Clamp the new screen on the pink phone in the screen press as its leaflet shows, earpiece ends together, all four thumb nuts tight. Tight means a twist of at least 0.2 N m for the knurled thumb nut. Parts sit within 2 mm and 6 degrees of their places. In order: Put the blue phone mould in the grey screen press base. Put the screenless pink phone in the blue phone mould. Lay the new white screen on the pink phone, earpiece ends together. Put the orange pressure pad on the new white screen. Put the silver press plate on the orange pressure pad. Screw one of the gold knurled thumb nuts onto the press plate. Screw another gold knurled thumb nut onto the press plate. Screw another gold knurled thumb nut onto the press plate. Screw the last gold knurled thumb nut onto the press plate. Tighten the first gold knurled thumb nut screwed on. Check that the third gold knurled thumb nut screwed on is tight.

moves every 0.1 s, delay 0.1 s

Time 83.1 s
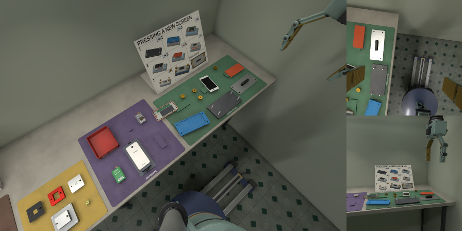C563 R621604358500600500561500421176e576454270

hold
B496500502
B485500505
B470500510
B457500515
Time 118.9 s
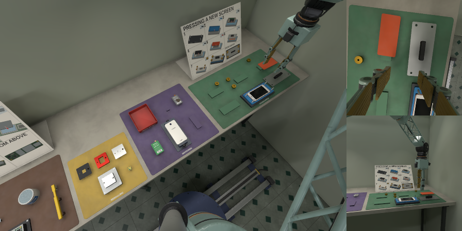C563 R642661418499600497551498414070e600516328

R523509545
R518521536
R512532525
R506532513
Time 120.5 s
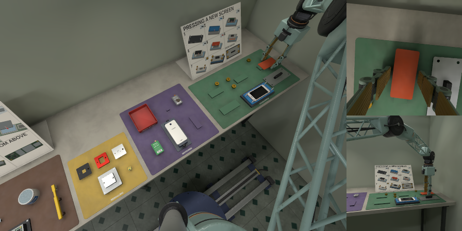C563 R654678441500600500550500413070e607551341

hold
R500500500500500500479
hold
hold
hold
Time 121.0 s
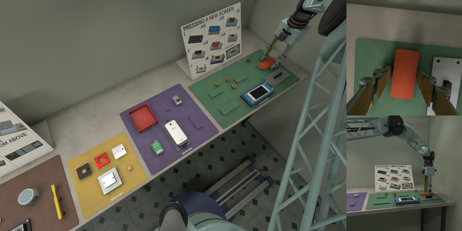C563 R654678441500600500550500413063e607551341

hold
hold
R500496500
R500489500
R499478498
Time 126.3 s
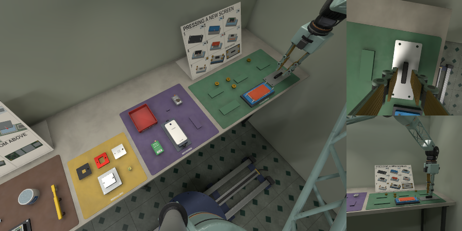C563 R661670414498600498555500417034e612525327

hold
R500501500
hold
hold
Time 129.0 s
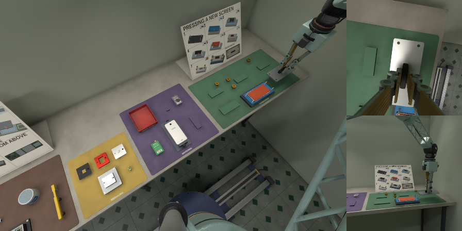C563 R658663412500600501555501417013e610518324

R461490475
R459497473
R458500473
R458499473498501502500
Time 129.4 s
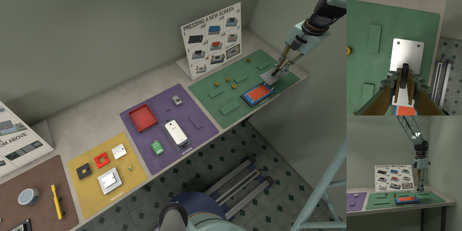C563 R641660401501600502555501416013e600502318

R458499473
R459500474
R463502476
R472506482498501501500
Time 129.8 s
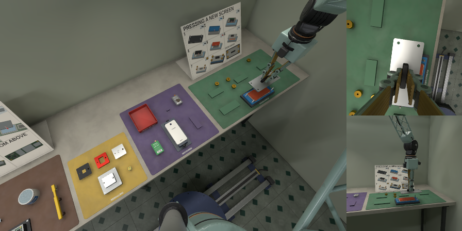C563 R624660390501600502554501416013e591491314

R485511490
R495510497
R500506499
R500500500
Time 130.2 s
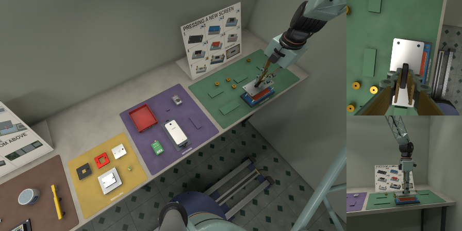C563 R617664386500600500553499415013e587490314

hold
hold
R504501493
R508502487
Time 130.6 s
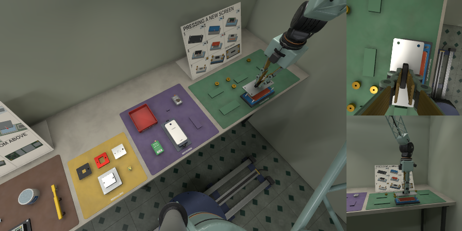C563 R618664385500600500553500415013e588490314

R510503486
R508504489
R504506493
R501506498
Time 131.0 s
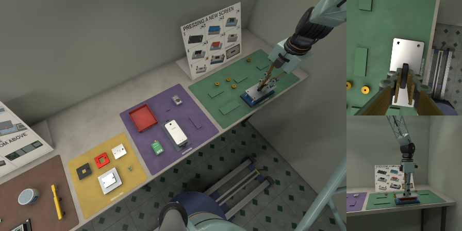C563 R621666380500600500553500415013e591489312

R500504500
hold
hold
hold
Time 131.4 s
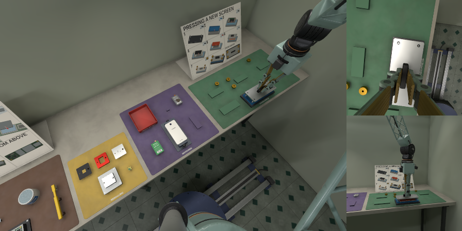C563 R621667380500600500553500415013e591491313

R500504500
R500508500
R500509500
R500506500500500500524
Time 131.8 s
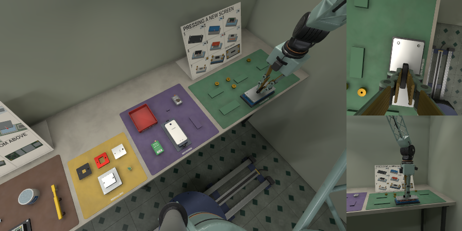C563 R621670380500600500553500415013e591492314

R500503500
hold
hold
hold
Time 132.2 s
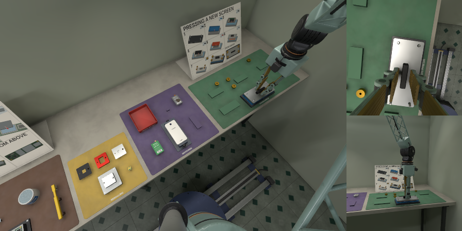C563 R621671380500600500553500415035e592493315

hold
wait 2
R500491500
R498482501500499500500
R488474504500493500500
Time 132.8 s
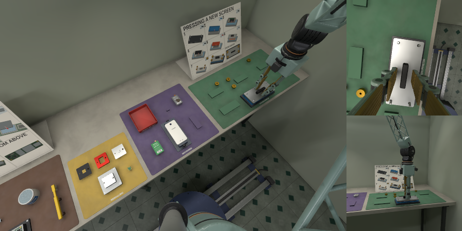C563 R621670380500600500553500415038e591492314

R475474508500486500500
R460483513500480500500
R451494516500475500500
R447501519499472500500
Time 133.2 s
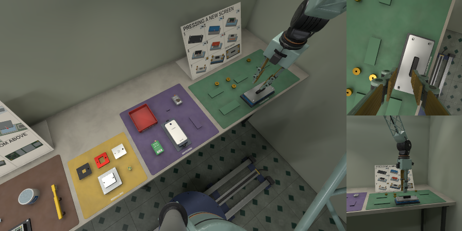C562 R611660383500600501568500427038e583486312

R446500518499471501500
R446500518500472501500
R447501518500472501500
R446502517500472501500
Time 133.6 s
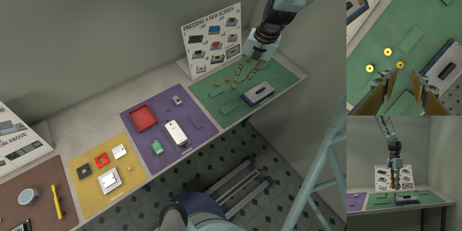C563 R588660391501600500592499461038e569486316

R449507516500474502500
R461522513501480502500
R475535509501487502500
R489534504501494502500
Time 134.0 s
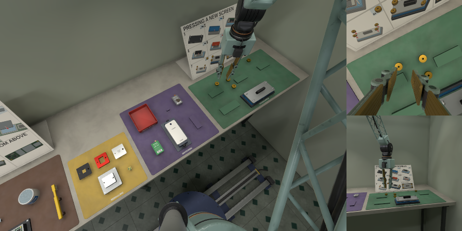C562 R568664398502600499600498498038e557490322

R497524501
R501512499
hold
hold
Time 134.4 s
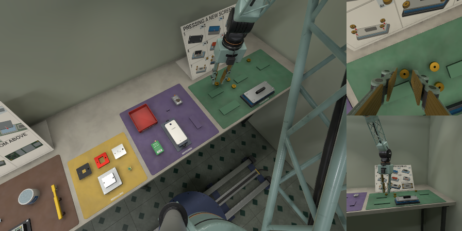C563 R564675399500600500600500504038e556497328

hold
R500505500500500500500
R500509500
R500511500
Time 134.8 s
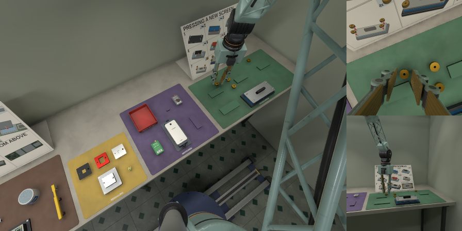C562 R564675399500600500600500504038e556497328

R500509500500500500480
R500505500
hold
hold
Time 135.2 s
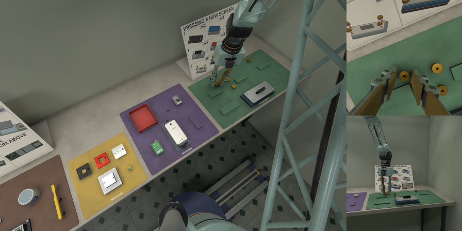C563 R564679399500600500600500504038e556499329

hold
hold
hold
hold
